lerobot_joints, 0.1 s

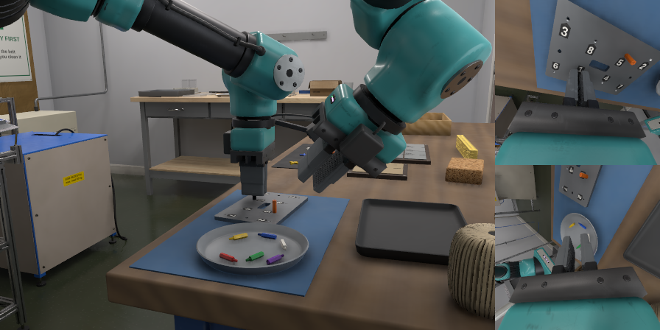R joints -7 51 71 26 65 138, 707 -92 95, -13 67 -73, 57 -55 -61, 14. L joints -15 67 55 -22 66 -41, 803 76 28, -1 1 -100, -92 -39 0, 5. Camera 249 -349 224, 77 60 -22, 62 -79 -2
{"right_j1.pos": -6.6, "right_j2.pos": 51.0, "right_j3.pos": 71.1, "right_j4.pos": 25.6, "right_j5.pos": 65.4, "right_j6.pos": 137.5, "right_grip.pos": 15, "left_j1.pos": -15.3, "left_j2.pos": 66.5, "left_j3.pos": 55.4, "left_j4.pos": -21.5, "left_j5.pos": 65.7, "left_j6.pos": -41.4, "left_grip.pos": 5}

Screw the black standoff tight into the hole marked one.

{"right_j1.pos": -6.6, "right_j2.pos": 51.0, "right_j3.pos": 71.1, "right_j4.pos": 25.6, "right_j5.pos": 65.4, "right_j6.pos": 137.5, "right_grip.pos": 15, "left_j1.pos": -15.4, "left_j2.pos": 66.5, "left_j3.pos": 55.4, "left_j4.pos": -21.5, "left_j5.pos": 65.7, "left_j6.pos": -43.4, "left_grip.pos": 5}
